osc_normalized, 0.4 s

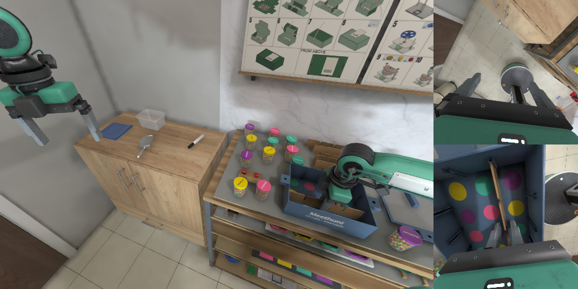R 409 -418 48, 0 0 -100, -88 48 0, 21. L 501 284 333, 0 0 -100, 0 -100 0, 110. Base. Camera 139 -12 574, 76 -10 -64, -14 -99 0

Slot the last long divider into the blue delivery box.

[0.006, 0.001, 0.272, 0.000, 0.000, 0.000, 0.61, 0.000, 0.000, 0.000, 0.000, 0.000, 0.000, -1.00, 0.000, 0.000, 0.000]
